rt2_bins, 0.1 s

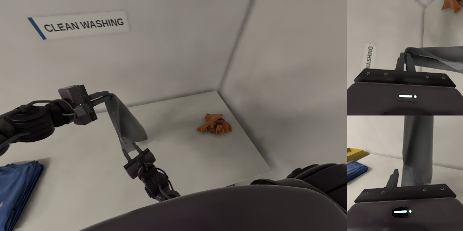R 409 106 1096, 87 44 -21, 45 -89 2, 36. L 524 130 1315, 73 -57 -38, -47 -1 -88, 5. Base. Head -15 52. Camera 126 -17 1643, 59 -16 -79, -26 -97 0

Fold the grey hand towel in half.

0 133 130 127 129 127 128 178 128 128 128 128 128 128 238 128 128 128 128 128
